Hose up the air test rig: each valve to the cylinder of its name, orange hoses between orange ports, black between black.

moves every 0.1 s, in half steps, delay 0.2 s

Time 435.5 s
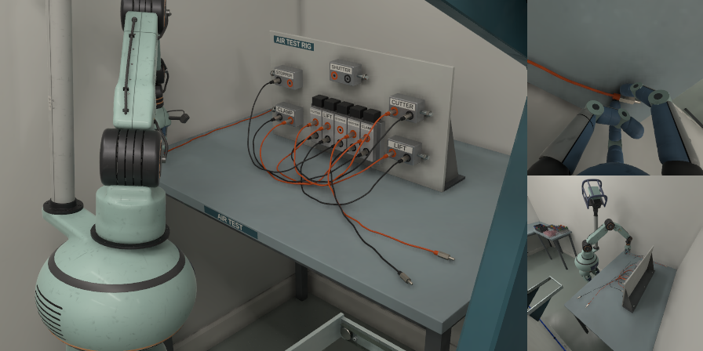C525 R413689700498600497440496420025t500527599i515508646m485509646e428572636

Rt500501502
Rt500501502i499502500
R499502501500498500500
R499500501500488500500t500500501i500503500
R497500503500478500500i501502500
R497498506500474500500i501500500
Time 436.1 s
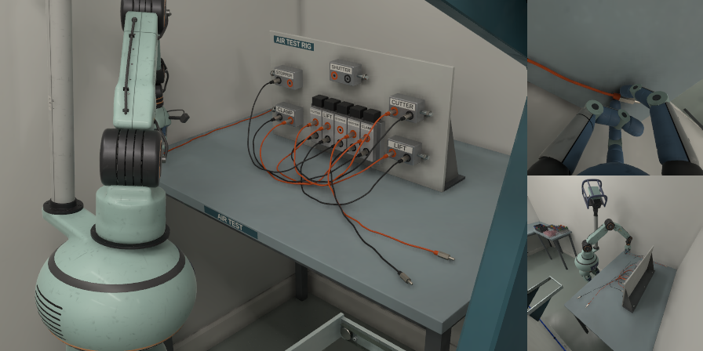C525 R413689701498600497443496418026t500528602i514510647m485508647e428572636

R497498506500474500500i501498500
R497500503500484500500
R500502500
hold
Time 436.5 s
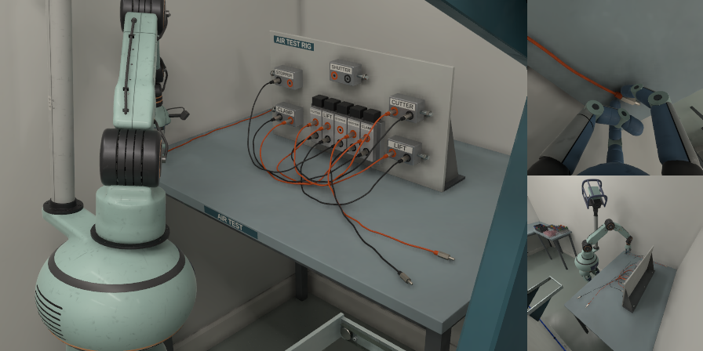C525 R412689702499600497458496409026t500528602i515509647m485508647e428573637

R500500500
hold
hold
Ri494497500m506497500
Ri488493494m512493493
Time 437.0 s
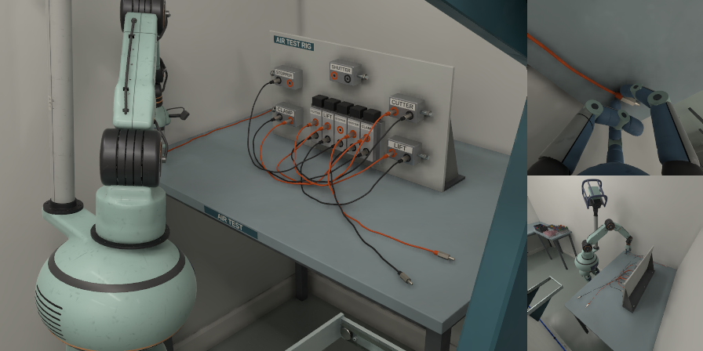C525 R412689701499600497458496409026t500528602i515509647m485508647e428573637

Ri488493493m512493493
Ri488493493m512493493
Ri487495492m513495492
Ri486497492m513497492
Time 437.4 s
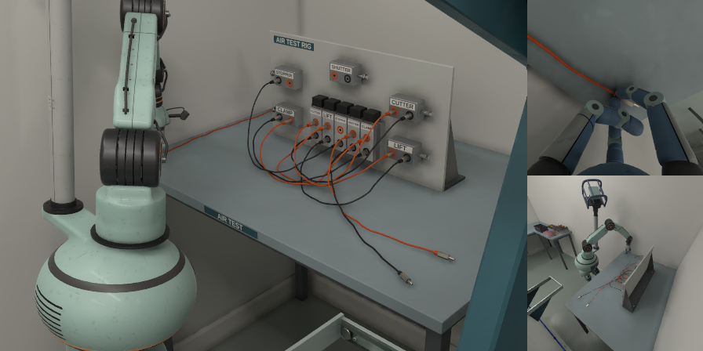C525 R412689701499600497458496409016t500528602i509503644m491502643e428573637

Rt500500497i486499492m513499492
Rt500499497
Ri487499493
hold
